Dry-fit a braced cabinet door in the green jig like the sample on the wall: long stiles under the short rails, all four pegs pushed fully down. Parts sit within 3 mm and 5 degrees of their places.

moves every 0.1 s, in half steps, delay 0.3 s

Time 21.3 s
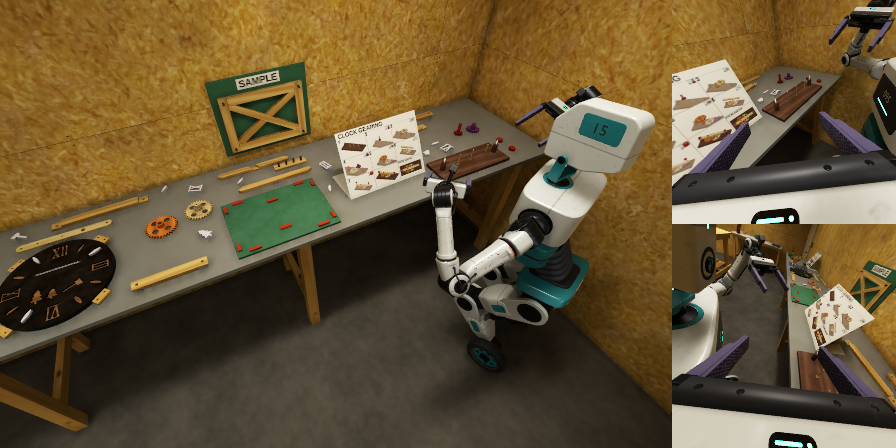C546 R688696561415545471462486591128e763729615 L602711514534539586593496464128e593748419

hold
R500496500 L500496500
R500488500e500488500 L500488500e500488500
R500476500e500476500 L500476500e500476500
R500464500e500464500 L500464500e500464500
R500456500e498456501 L500456500e500456500
R500446500e498448501 L500446500e497446499
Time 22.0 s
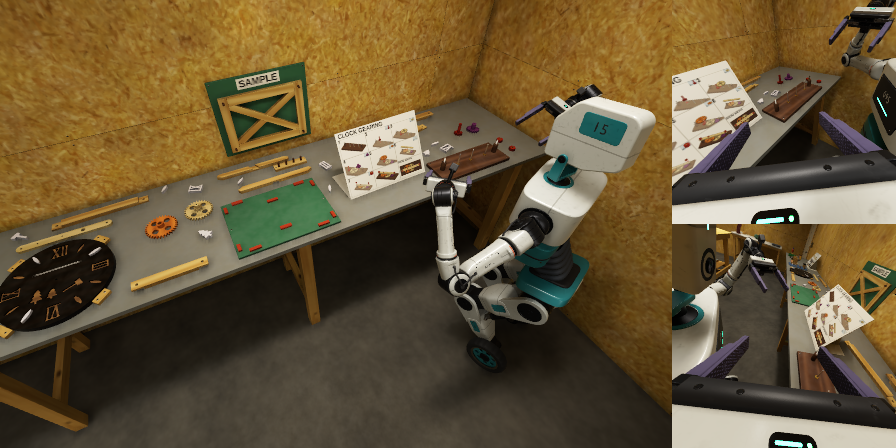C546 R688694561415545471462486591128e763728615 L602709514534538586593496464128e593747419

R500452500e498452501 L500452500e497452499
R500462500e500462500 L500462500e500462500
R500464500e500464500 L500464500e500464500
R500466500e502466499 L500466500e500468500
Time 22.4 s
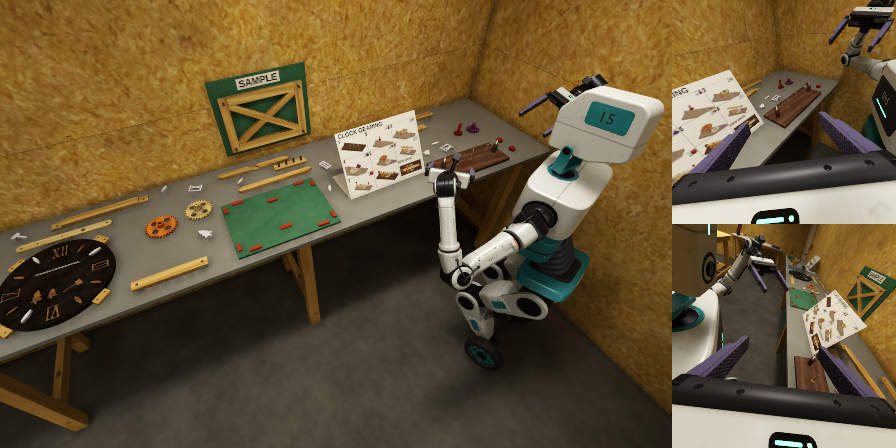C546 R688683561415545471462486591128e763718615 L602698514534539586593496464128e592737419

R500468500e500468500 L500468500e500468500
R500466500e500466500 L500466500e500466500
R500466500e500466500 L500466500e500466500
R500468500e502470499 L500468500e501470502
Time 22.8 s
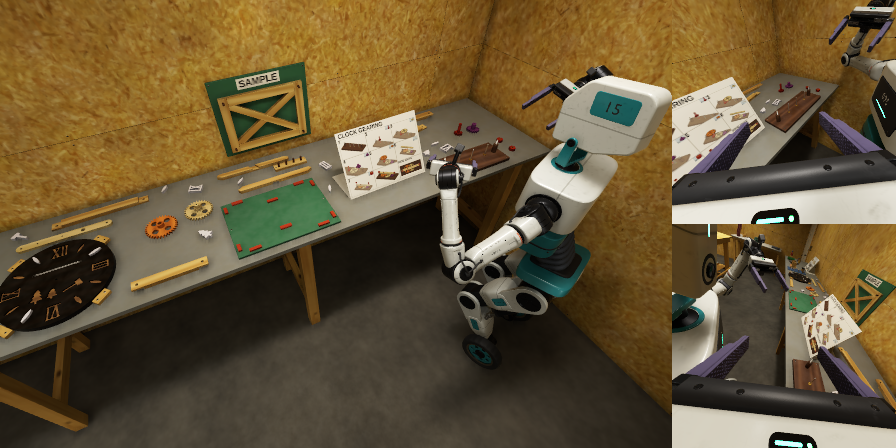C546 R688675561416545472462486591128e763710615 L602690514534539586593496464128e592729419

R500466500e500466500 L500466500e501466502
R500462500e500462500 L500464500e500462500
R500464500e500462500 L500464500e500462500
R500462500e500462500 L500462500e500462500
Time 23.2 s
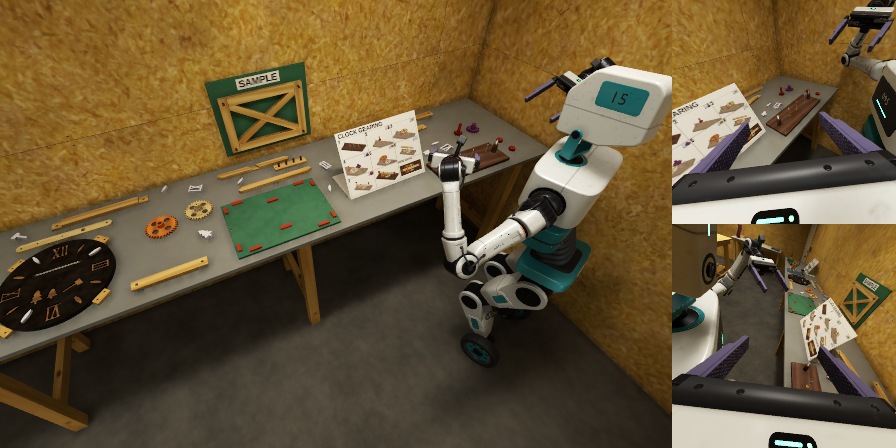C546 R688668561415545471462486591128e763703615 L602683514534538586593496464128e592722419

R500464500e500464500 L500462500e500462500
R500464500e500466500 L500464500e500464500
R500466500e500466500 L500466500e500466500
R500472500e502470499 L500472500e503472501
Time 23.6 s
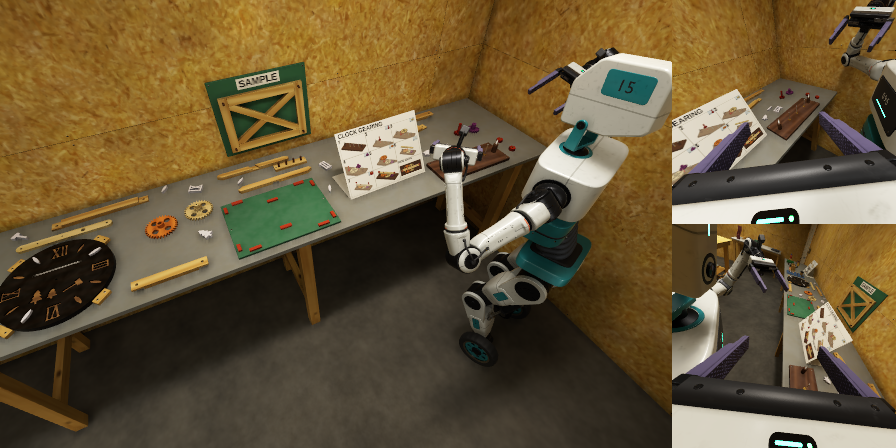C546 R688659561415545472462486591128e763694615 L602674514534539586593496464128e592713419

R500482500e504482499 L500482500e503482503
hold
hold
hold
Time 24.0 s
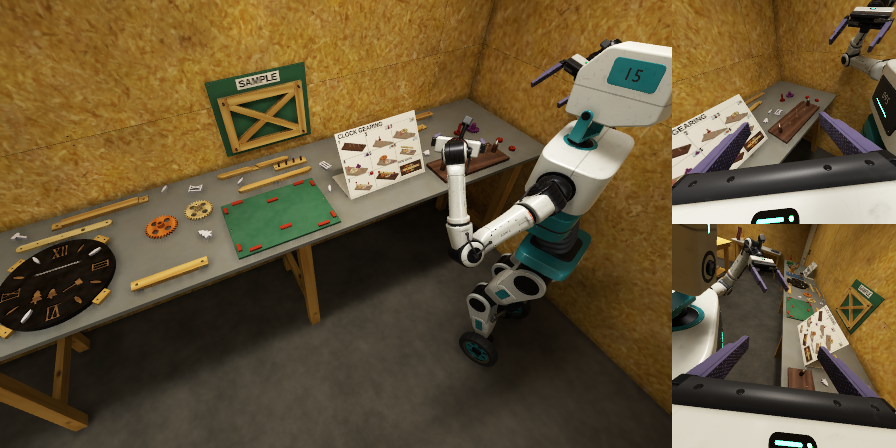C546 R688653561415545471462486591128e763687615 L602668514534539586593496465128e593706419

hold
L500498500
hold
L498502501499500498500
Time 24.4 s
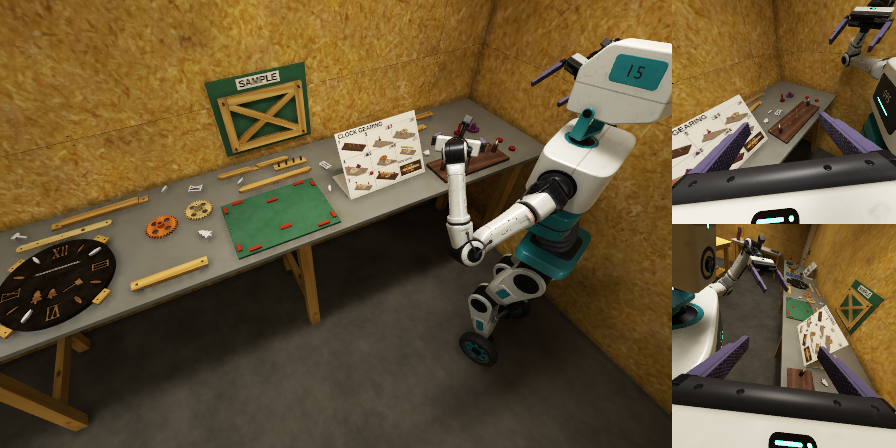C546 R688652561415545472462486591128e763686615 L602667514534539586593496464128e593705419

L496508500497502497500e503490490
L492516497491504495500e504484483
L490522496488504492500e505480481
L484528493486504486500e507474475
L477534490484504483500e510464470
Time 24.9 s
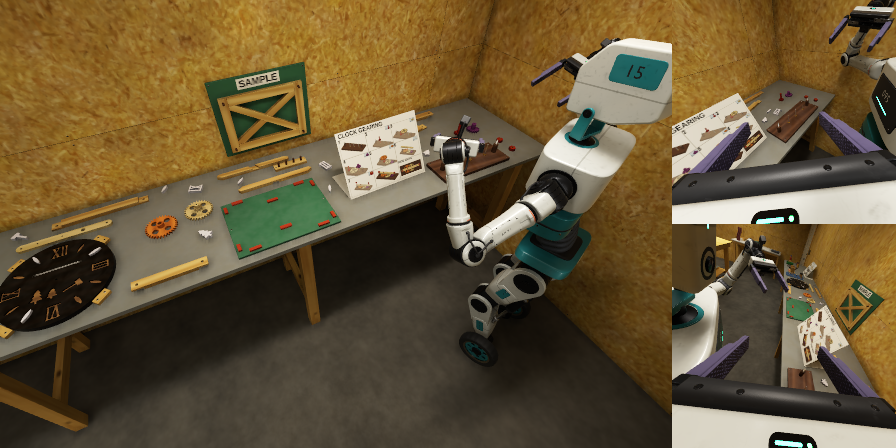C546 R688652561415545471462486591128e763686615 L601669514536540584593494464128e593704418

L470538484484502481500e513458467
L461540477482498477500e517454463
L451542470481494475500e519442462
L441542461483490474500e525438460
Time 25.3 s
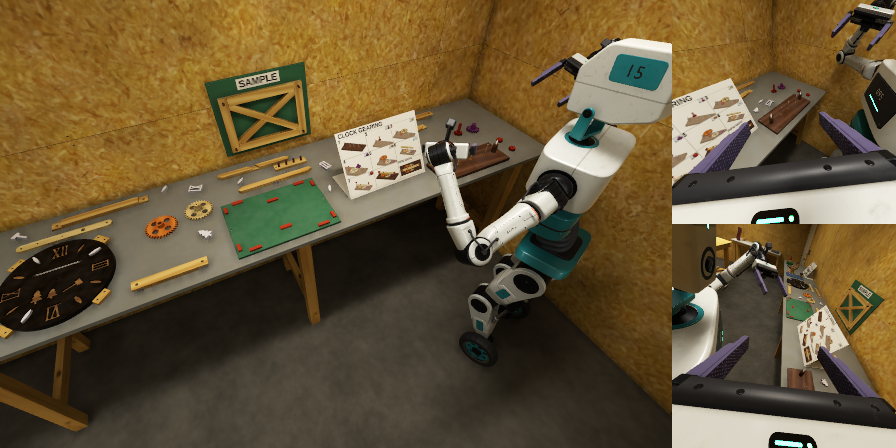C546 R688652561415545471462486591128e763686615 L597675512543544578590479462128e595699413

L429540451487482473500e530434462
L416540437488474475500e534426462
L405534420489468478500e540424466
L397526399491460484500e544420471
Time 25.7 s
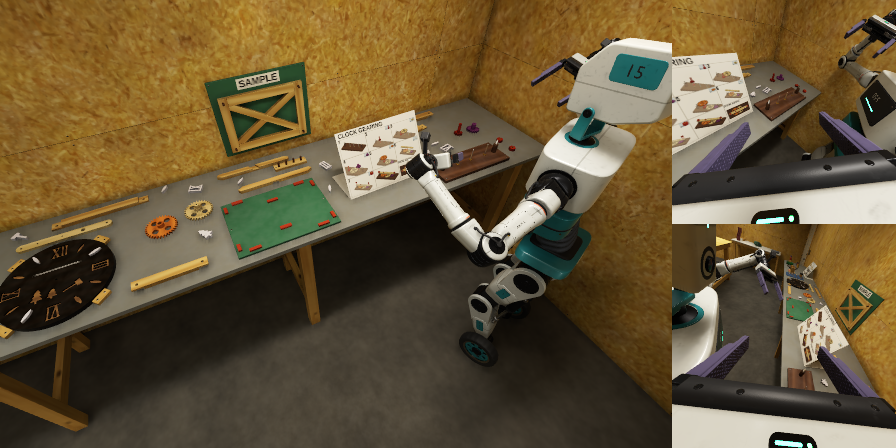C546 R688652562415545471462486591128e763686615 L585685505548545575586457471128e599687405

L393524379489454489500e547416479
L393516358488450498500e549416487
L402508337485450506500e548424491
L418504319481452512500e548434496
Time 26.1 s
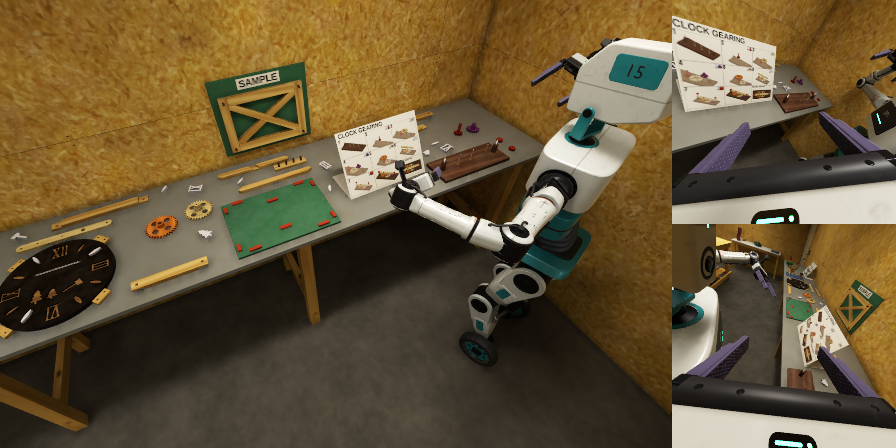C546 R688652561415545471462486591128e763686615 L564692485533544584582443497128e607670397

L441504306476456516500e547442498
L467504300472460516500e544448502
L491502301467464513500e538456502
L515502306463470509500e533466502
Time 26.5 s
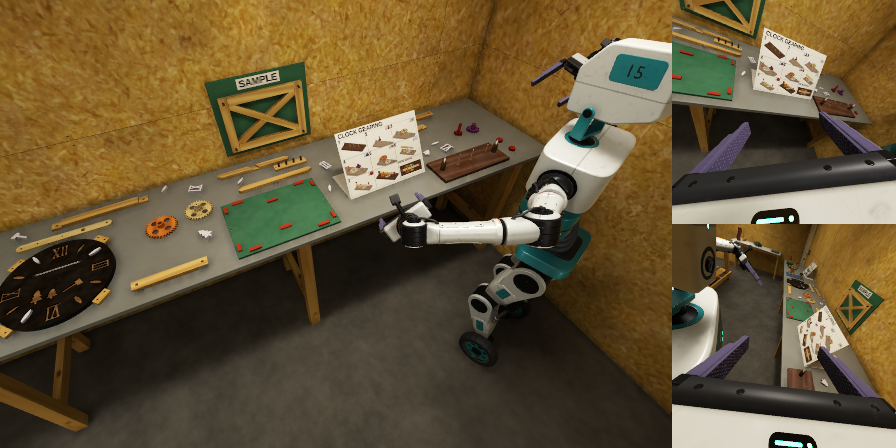C546 R688652561415545471462486591128e763686615 L543693448499554584579449534128e618654395

L534502316464476506500e529472503
L550498329463480504500e527476502
L561492346465482499500e525480503
L566486363467484498500e520480503
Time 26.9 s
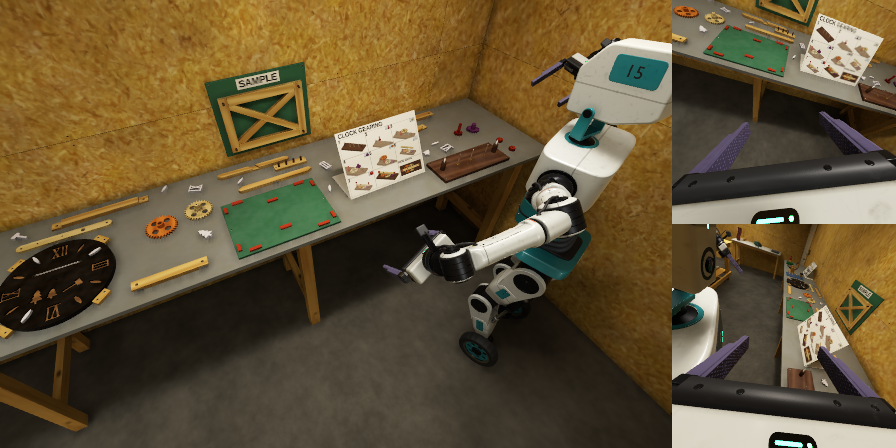C546 R688652561415545471462486591128e763686615 L543693404473571565570468564128e627645395

L565482383471486497500e519482503
L562482402474488495500e517486504
L557482421478492494500e512490504
L549484439483494494500e510492503
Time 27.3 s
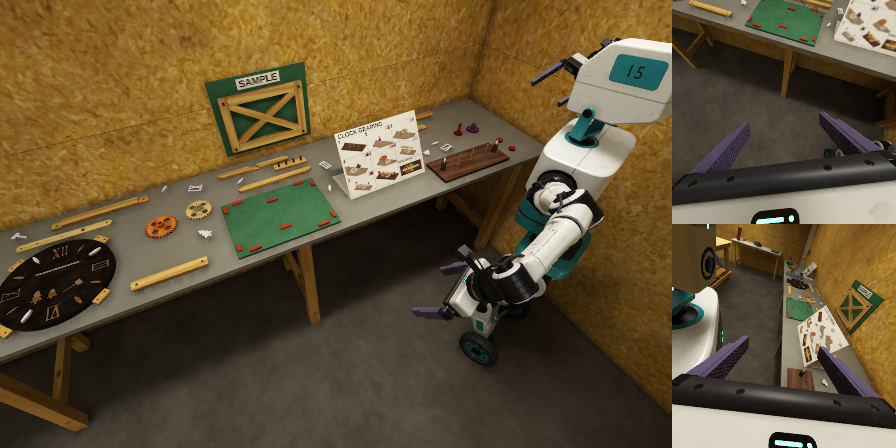C546 R688652561415545471462486591128e763686615 L556690371464583542561487578128e633641395

L538488455488494496500e508494503
L525492471490496497500
L514496486
L505500496
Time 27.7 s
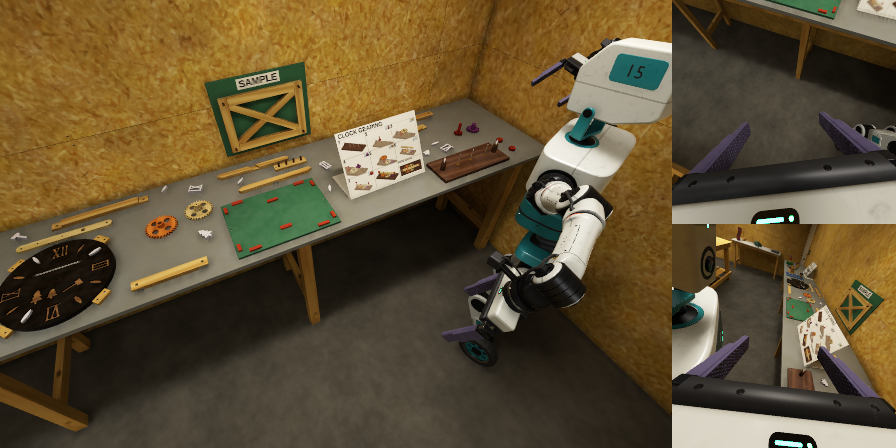C546 R688652561415545471462486591128e763686615 L568685354464589527555498583128e636638395

hold
hold
hold
hold
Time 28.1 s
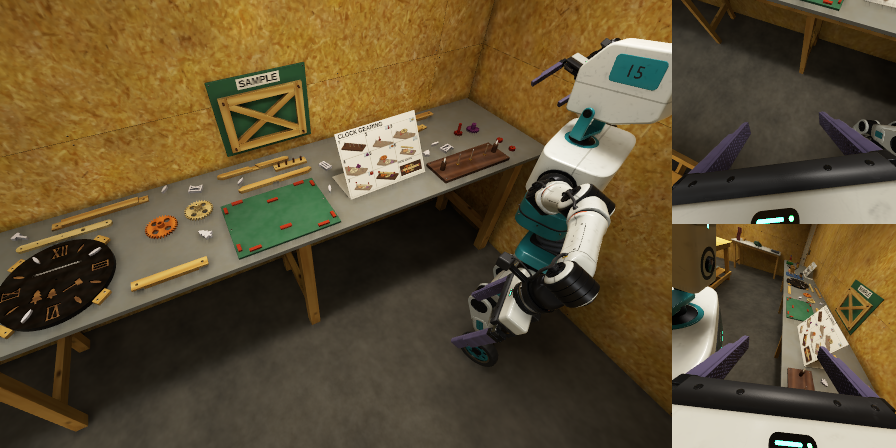C546 R688652562415545472462486591128e763686615 L570684351464590523555500584128e637638396

R499500496500498500500
R494500490500496500500
R489500483501492502500e496494500
R485500474503488501500e503492501
R484502466503484501500e503490501
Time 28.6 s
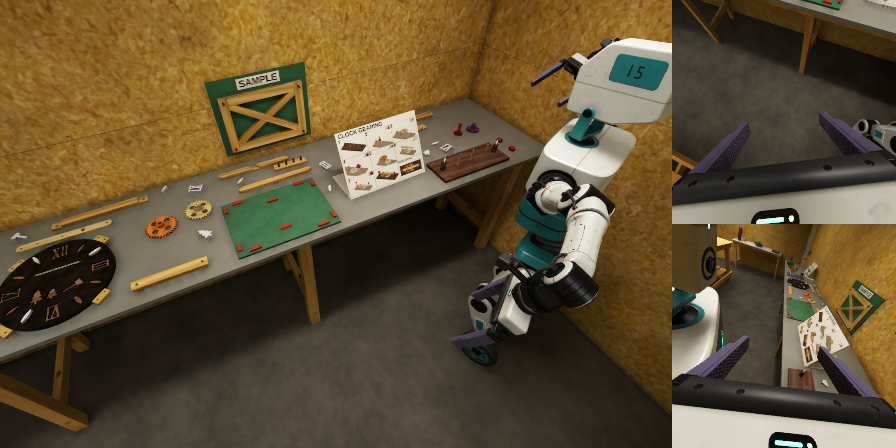C546 R688652561416545471461486591128e763686615 L570684351464590523555500584128e637638396

R481502458501482502500e497490503
R477502453499480503500e492488501 Le502498499
R475502448500478504500e492488501
R475502443500476504500e494486502
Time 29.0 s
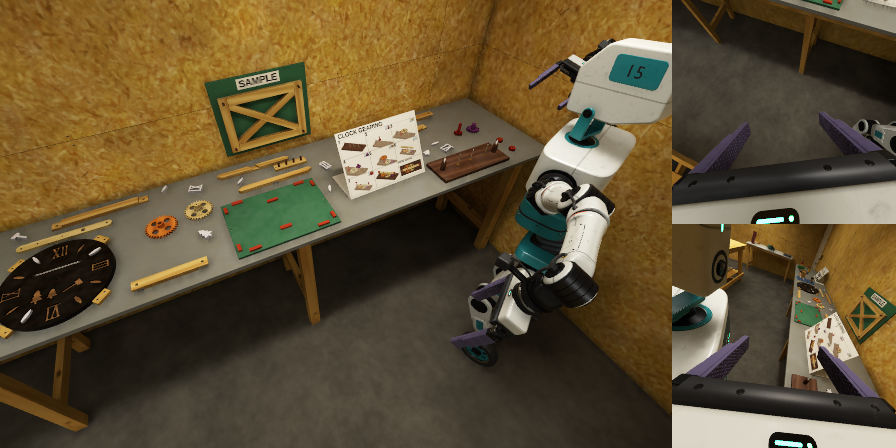C546 R684653554419545463452485587128e762684615 L570684351464590523555500584128e637638396

R476502441498474505500e496482500
R473504440495474504500e494484502
R473504438491476506500e494482500
R472504440490478506500e494482500
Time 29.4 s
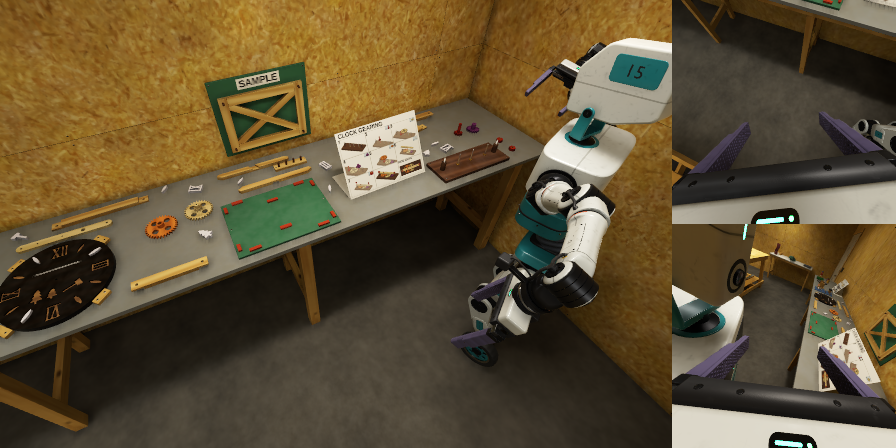C546 R678653543425543449438484577128e760681616 L570684351464590523555500584128e637638396

R471506445490480508500e497480499
R469506450489482509500e499478498
R466506458486486508500e499478498
R467508466485490506500e501478497
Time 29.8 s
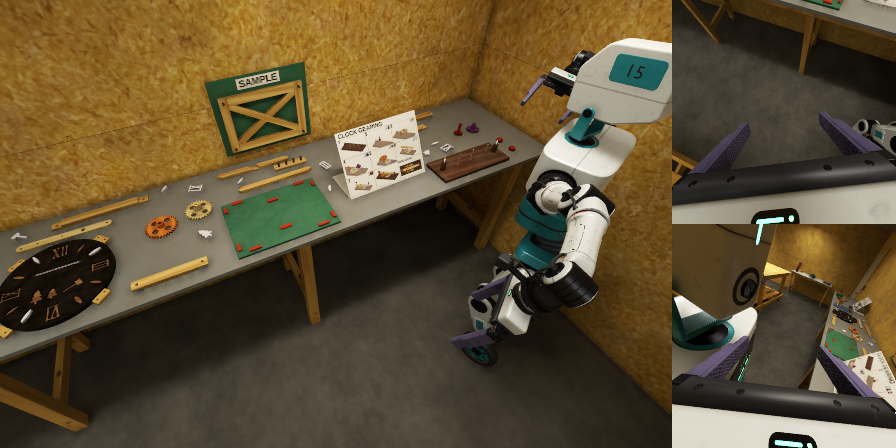C546 R672654529434537435426485566128e758676616 L570684351464590523555500584128e637638396

R470514473486494503500e505476496
R476522484487498499500e512476493
R484530493488498492500e518472491
R494532502491498489500e523472488
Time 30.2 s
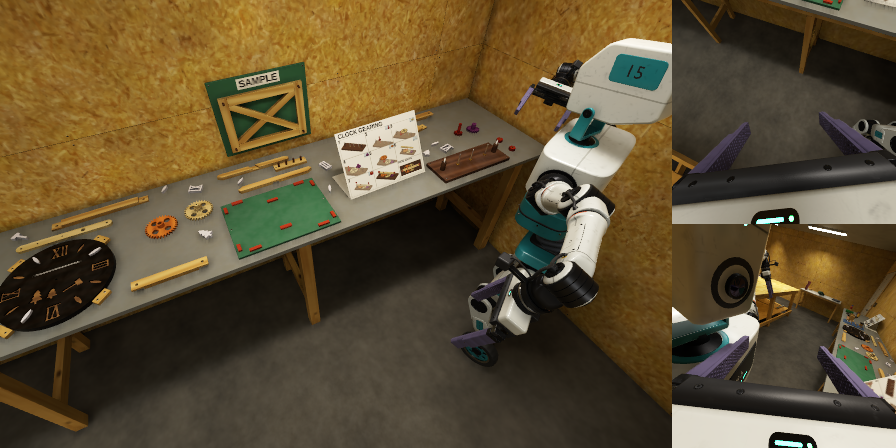C546 R665656521440527425421487559128e757671615 L570684351464590523555500584128e637638396

R497530508492500486500e525472488
R496526510490504487500e525478488
R495520515489506489500e525482488
R494516517487506490500e525482488
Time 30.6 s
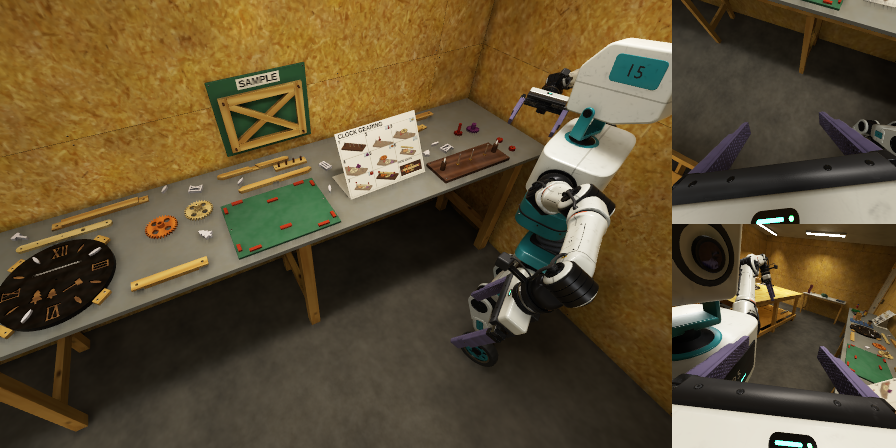C546 R662663519443525422419497559128e761665613 L570684351464590523555500584128e637637396

R491512521488508492500e521484487
R490508523489510494500e521488487
R490506523490508496500e520490490
R491506521491508495500e516492491
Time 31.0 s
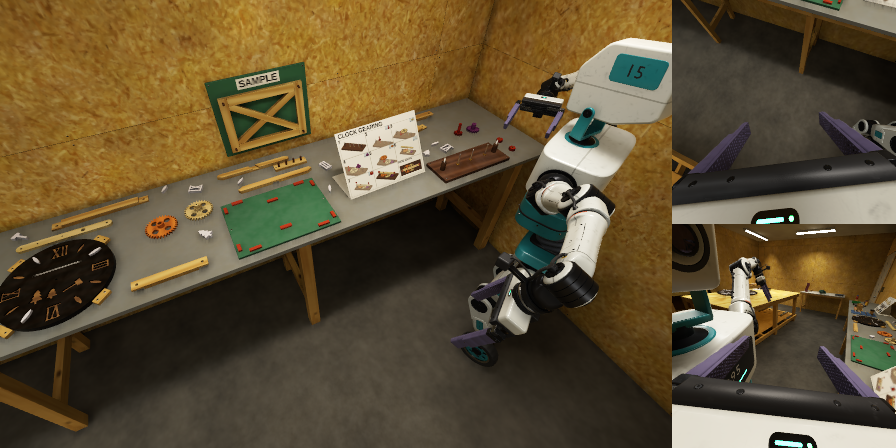C546 R661667523441522422422510562128e766661611 L570684351464590523555500584128e637638396

R491506521492508497500e514494492
R492504518495508498500e512494493
R493502516495506498500e507496495
R496502510495504498500e505496496
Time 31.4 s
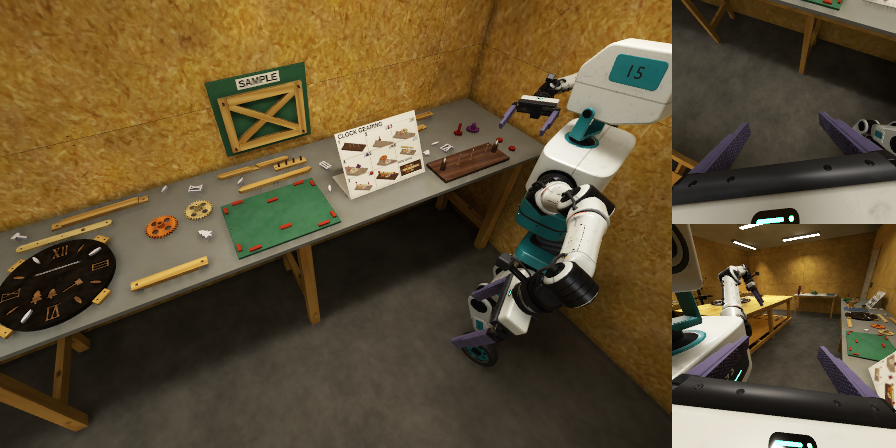C546 R659668528437518424427518565128e770659609 L570684351464590523555500584128e637638396

R498502505
hold
hold
hold
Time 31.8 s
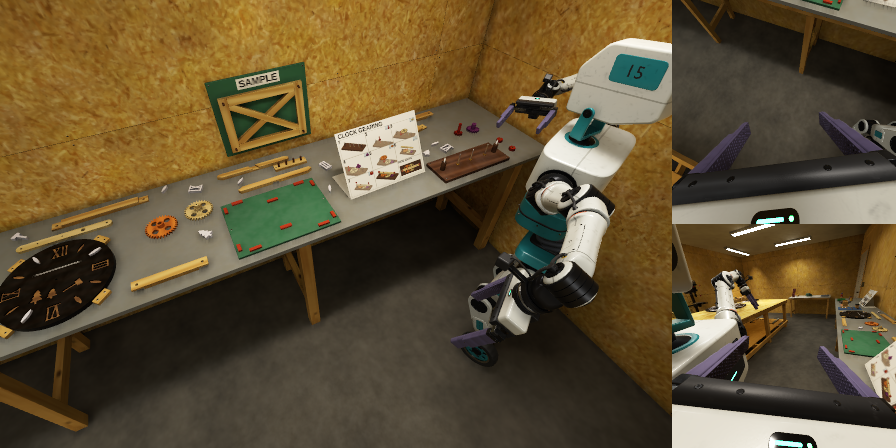C546 R657669531434516426429521568128e772658607 L570684351464590523555500584128e637638396

Re497518508
Re493534516
Re493536516
Re493536514
Re490536513
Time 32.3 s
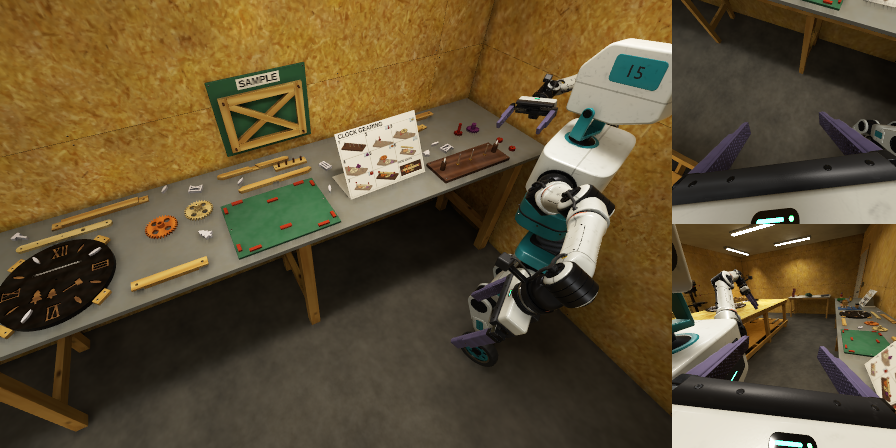C546 R657669531434516426429521568128e772659608 L570684351464590523555500584128e637638396

Re492534512
Re489534511
Re489536511
Re489536511
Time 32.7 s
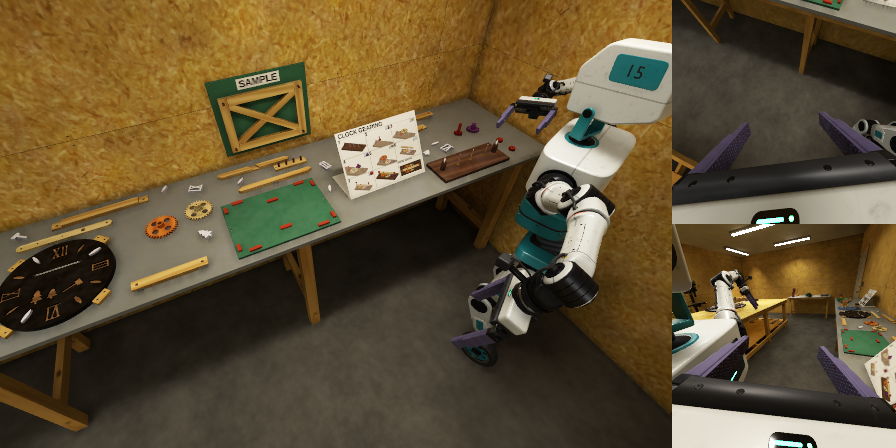C546 R657669531434516426430521568128e770667611 L570684351464590523555500584128e637638396

Re484536509
Re484538509
Re480542508
Re480542508
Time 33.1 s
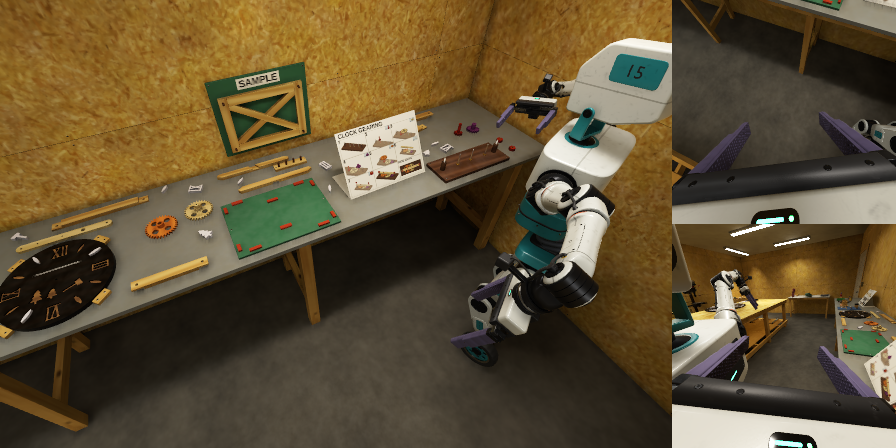C546 R657669531434516426430521568128e767675613 L570684351464590523555500584128e637638396

Re478544505 Le498502501
Re474550504
Re471552503
Re466558501
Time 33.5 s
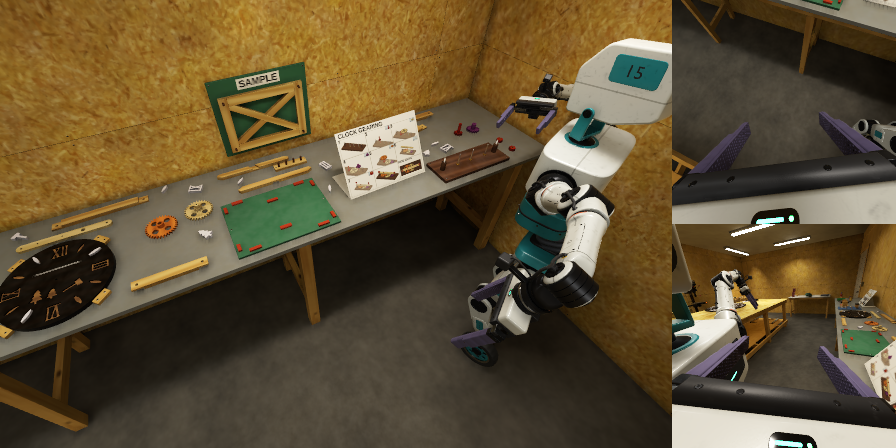C546 R657669531434516426430521568128e763684615 L570684351464590523555500584128e637638396

Re458562498
Re452564493
Re448566489
Re441568483
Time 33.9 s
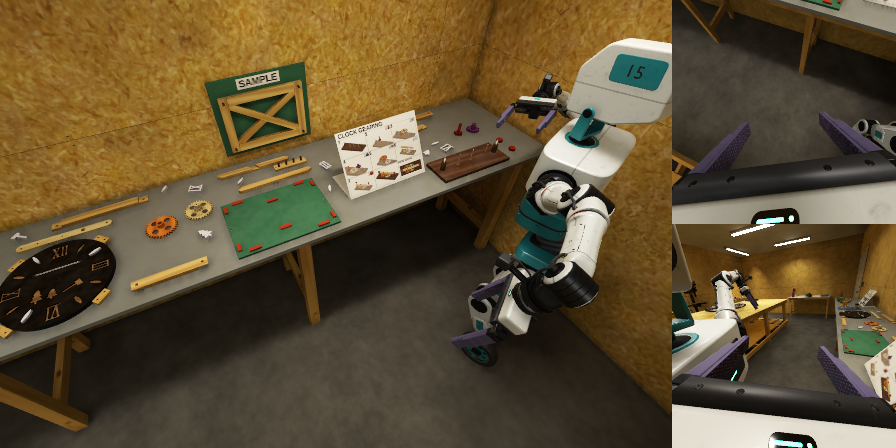C546 R658669531434516426429521568128e757695616 L570684351464590523555500584128e637638396

Re437564478
Re459538484
hold
hold
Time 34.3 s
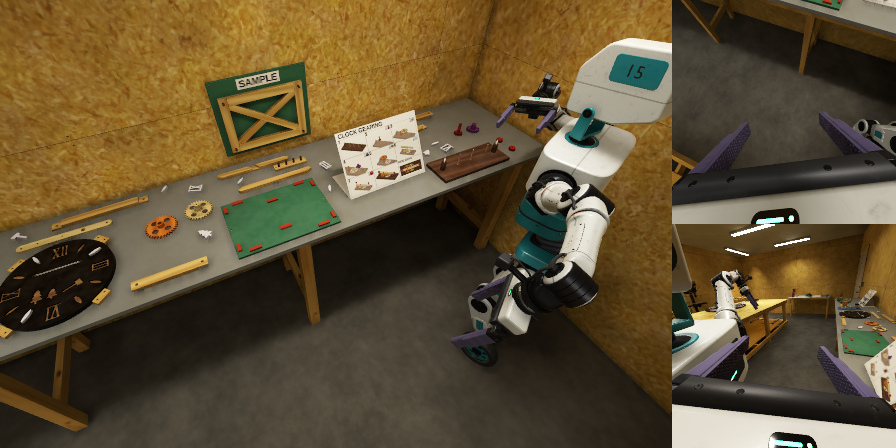C546 R657669531434516426429521568128e746710613 L570684351464590523555500584128e637638396

hold
hold
B500500503
B501500512
R500500500 B503500526
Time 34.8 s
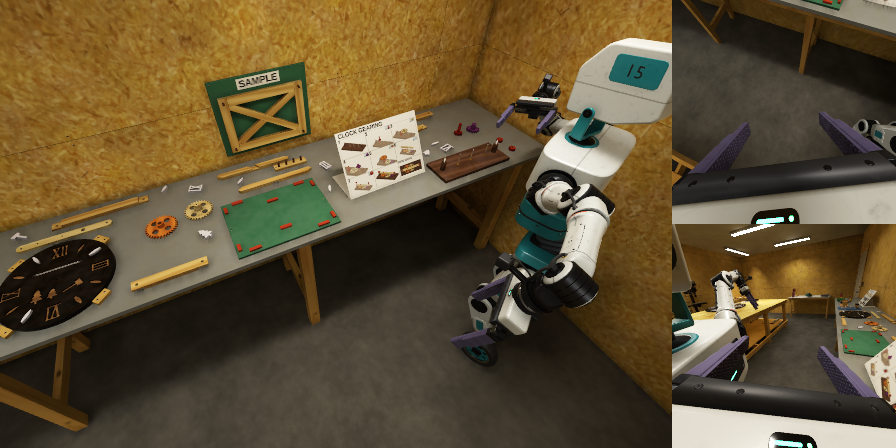C546 R657669531434516426430521568128e740715611 L570684351464590523555500584128e637638396

L501500497 B504500541
B505500553
R499500498 B507500561
L502500499 B507501567
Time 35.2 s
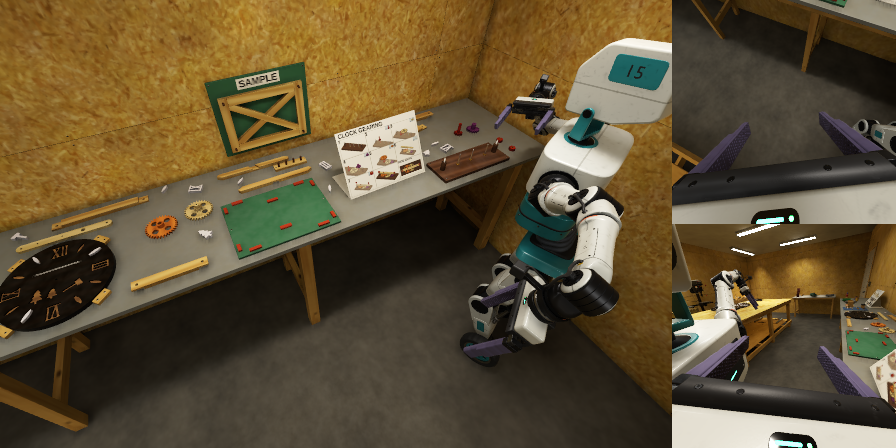C546 R655669529438516423426521564128e735715613 L577684344463590521550500587128e640638393

B507501571
L501500497500498500500 B507501571
B507500568
B506500561
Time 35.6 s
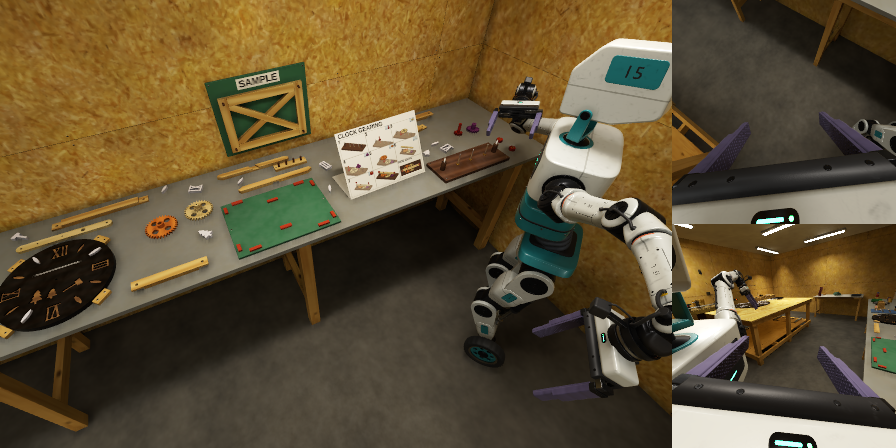C546 R645669519455516412415521548128e710715617 L606684323459590514532500595128e657638384

B505500551
B504500540
L498502501 B503500527
R501500502 L496500501 B502500512
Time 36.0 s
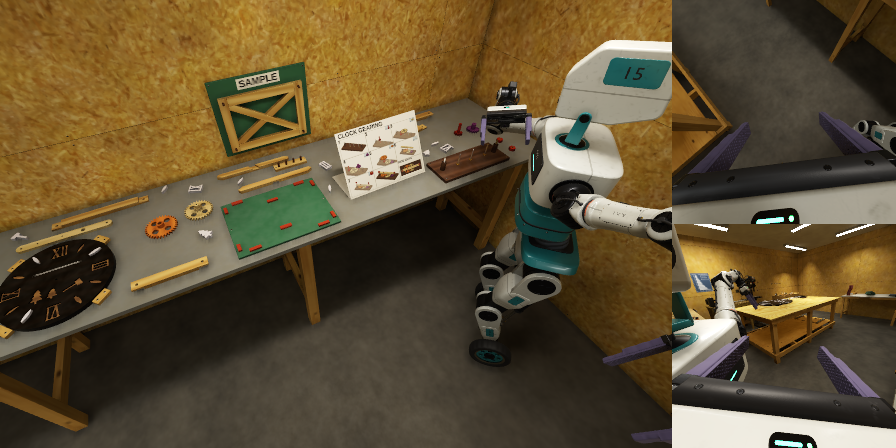C546 R639669507473516405407521530128e681715616 L639684307457590505512500599128e677638377

L494498502499502498500 B507500502
L496500501 B520500499
B536500500
B548500500
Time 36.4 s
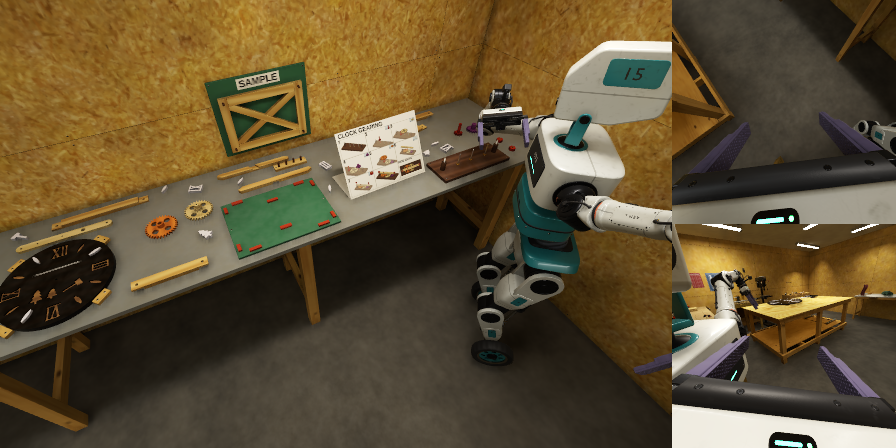C546 R637669503479516403405521524128e669715614 L650684304457590502505500600128e686638376

B552500500
B549500501
B539500501
B524500500
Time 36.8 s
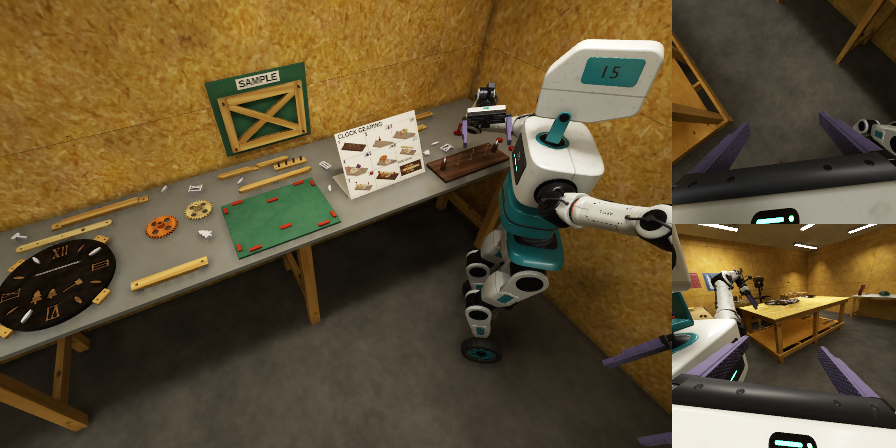C546 R620669508479516404405521524128e656715618 L633684308457590503506500600128e672638379

hold
B499500497
B498500493
L500500500 B499500489
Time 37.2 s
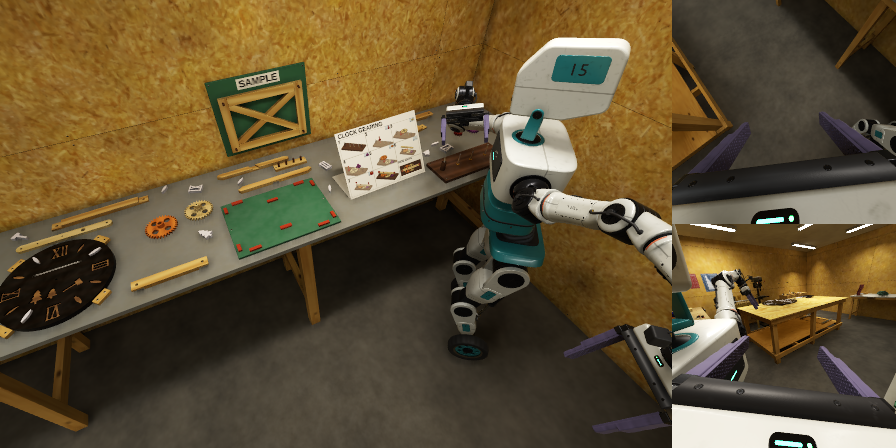C546 R605669512480516403405522524128e639715622 L618684312458591502506500600128e655637384

B500500485
B501500480
B501500476
L496500501 B501500472
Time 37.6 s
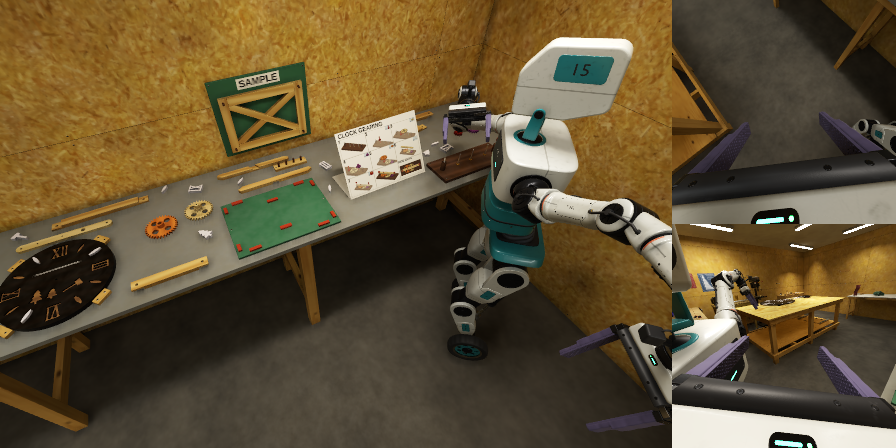C546 R607669513477516404406521526128e642715623 L615684313458590503509500600128e653637384

R499500503 B500500468
R501500502500502500500 B500500464
B500500461
B500500457
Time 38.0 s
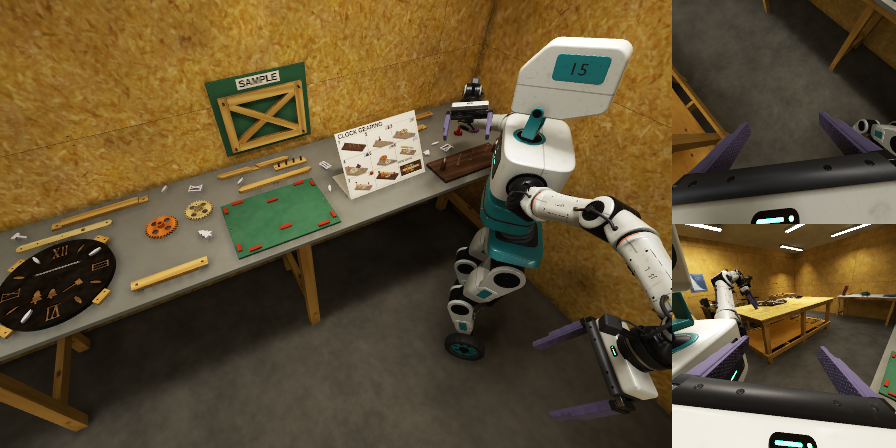C546 R608669518469516406408521534128e650715625 L600684319458591507516500599128e645637386

B500500453
B500500449
B500500446
L498500501 B500500443
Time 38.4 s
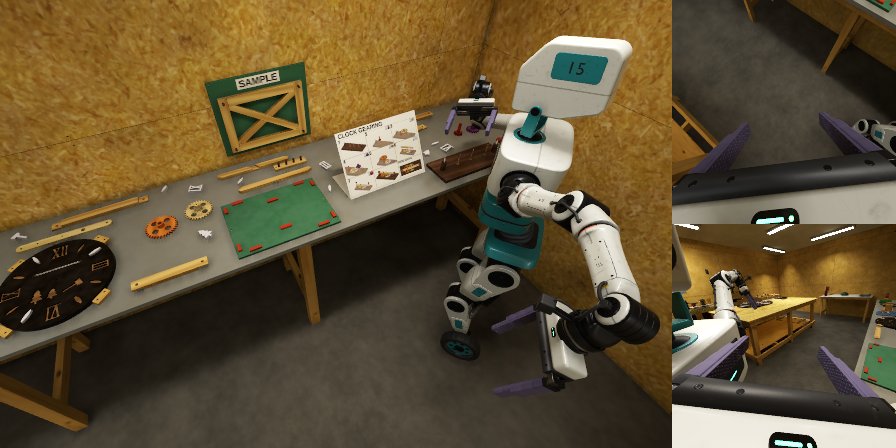C546 R611669526457516411414521546128e666714627 L578684329459591512529500596128e631637390

B500500440
B500500437
B500500434
B500500431
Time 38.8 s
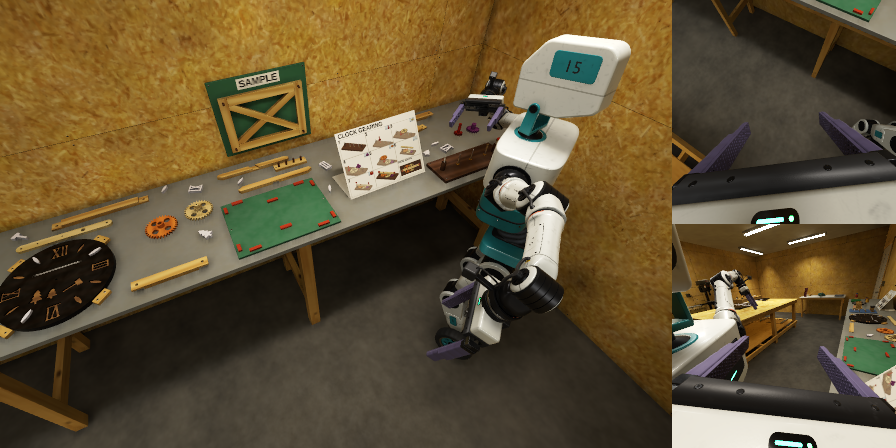C546 R616669536443516420423521560128e687715626 L550684348462591519544500590128e614637399

B500500428
B500500426
B500500424
L501498502 B500500423
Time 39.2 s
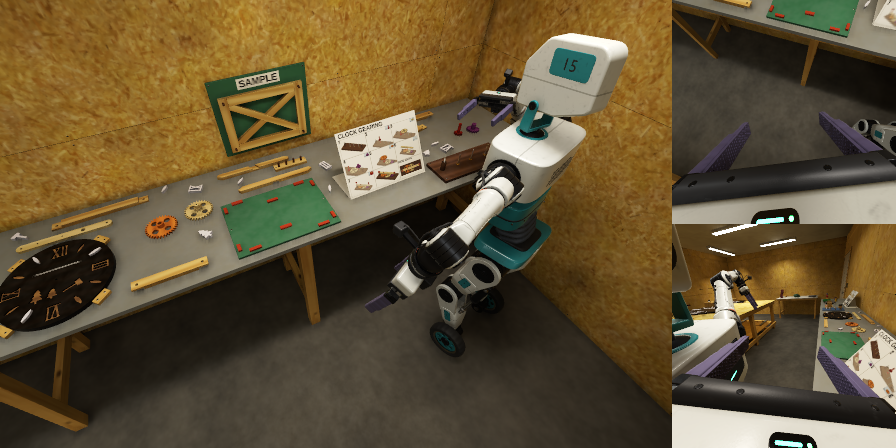C546 R625669547427516433437521574128e712715621 L521684377467591526562500578128e594637413

B500500421
B500500419
B500500418
B500500417
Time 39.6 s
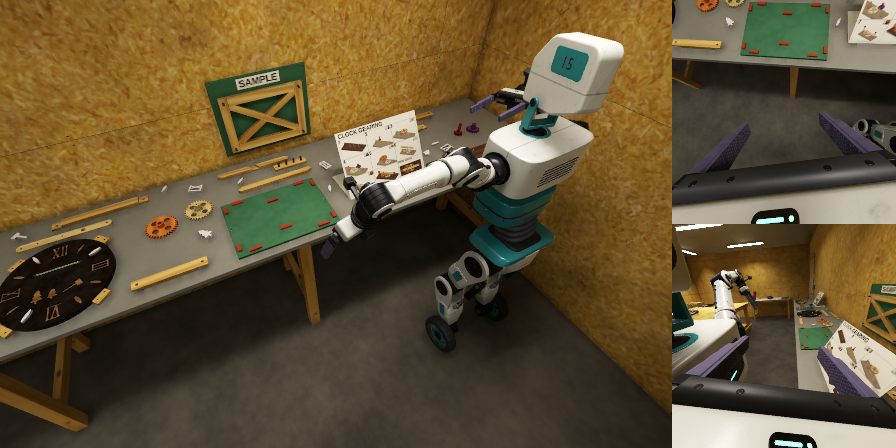C546 R637669557414516452456521587128e739715609 L496684416474591533579500562128e576637433

B500500415
L500500500 B500500415
B500500415
B500500414
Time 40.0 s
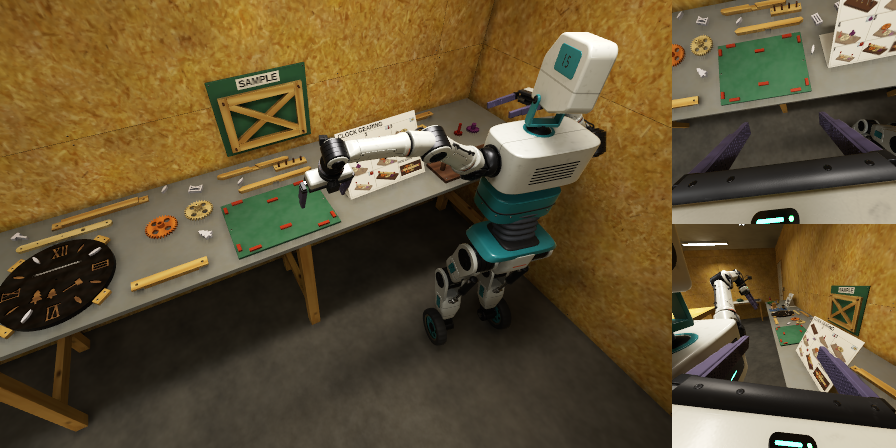C546 R651669564405516473476521595128e764714589 L482684457482591538590500543128e563637460

B500500414
B500500414
B500500414
B500500415
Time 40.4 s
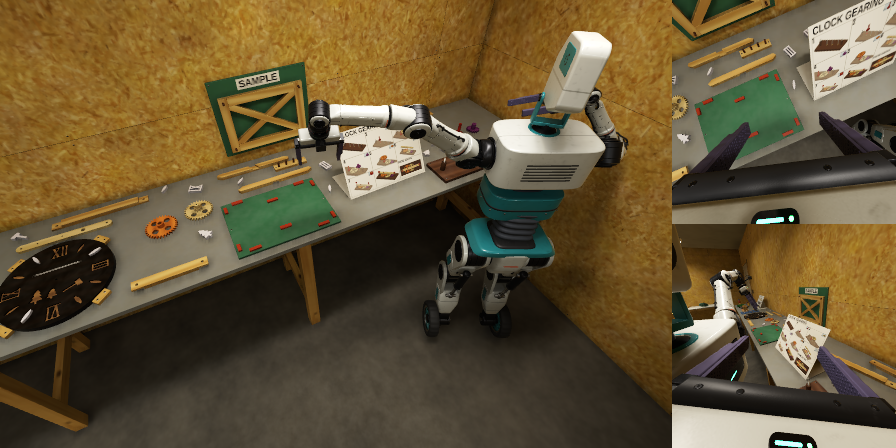C546 R671669568401516502505521598128e784714562 L478684516494591542599500514128e556637490

B500500416
B500500417
B500500418
B500500420
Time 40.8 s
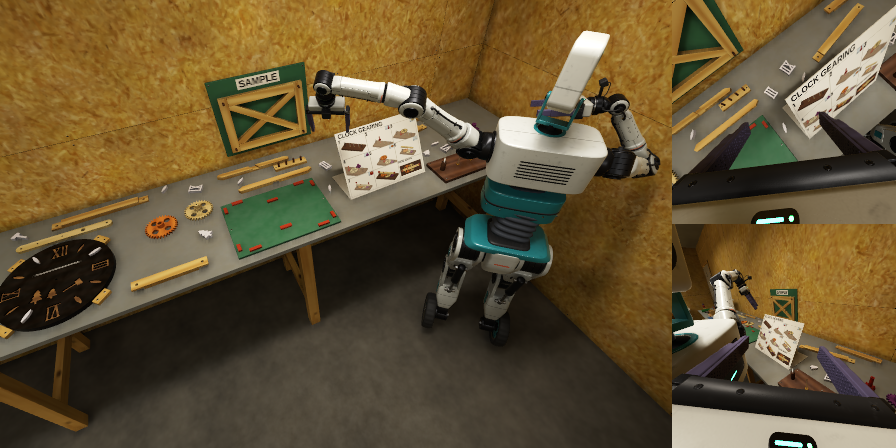C546 R688669566405516527531521593128e797714530 L489684566505591542599500488128e557637522

B500500421
B500500423
B500500425
B500500427
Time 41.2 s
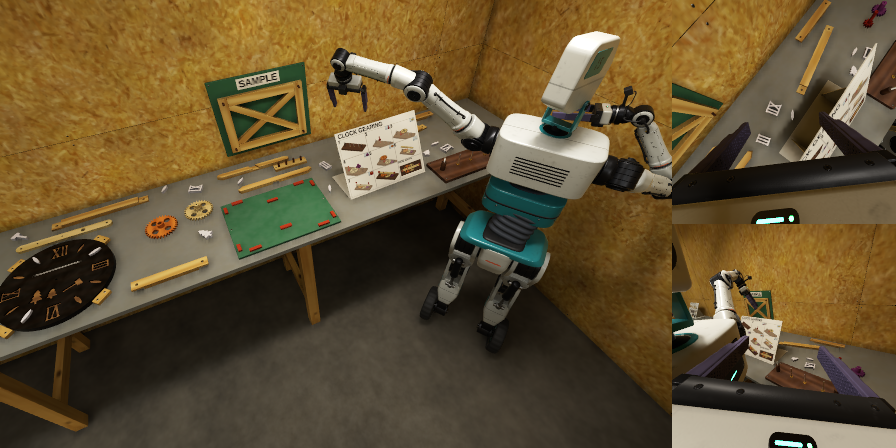C546 R704669560415516550553521582128e800714498 L511684610515591539593500464128e566637550

B500500429
B500500432
B500500434
R500500500 B500500437
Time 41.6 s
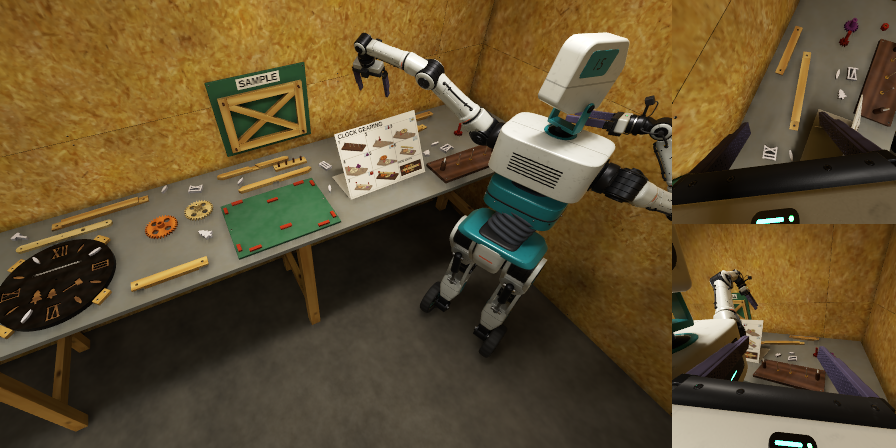C546 R717669551429516568570521568128e796715469 L541684644524591535582500443128e581637573

L498500501 B500500440
B500500444
B500500447
L499500498 B500500450
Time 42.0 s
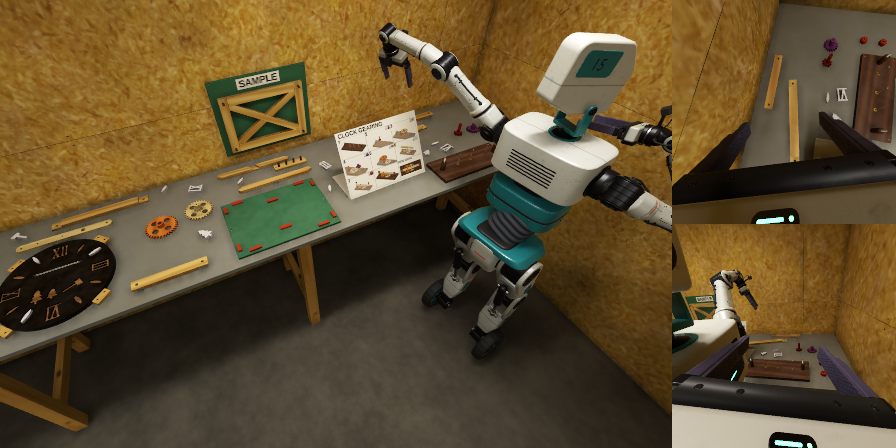C546 R727669542444516581582521553128e787715445 L572684668530591529569500428128e598637591

B500500454
B500500458
L498500501 B500500461
B500500465
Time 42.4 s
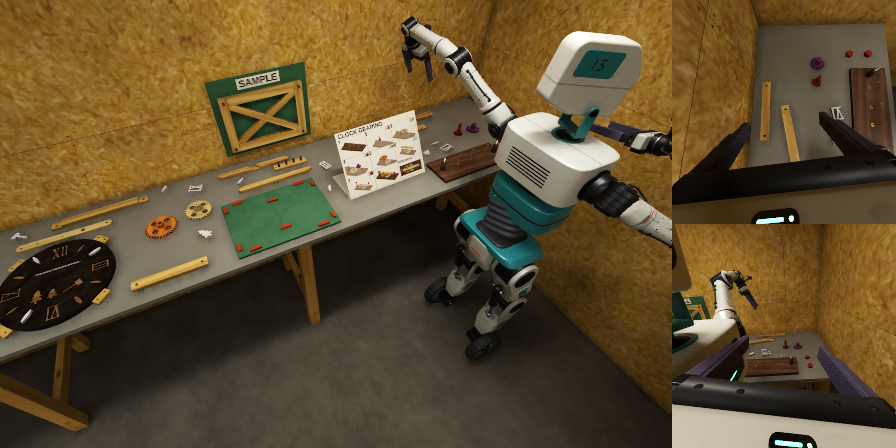C546 R733669533458516589590521539128e777715426 L600684682535591524557500418128e614637602

B500500469
B500500473
L499500498 B500500477
B500500481
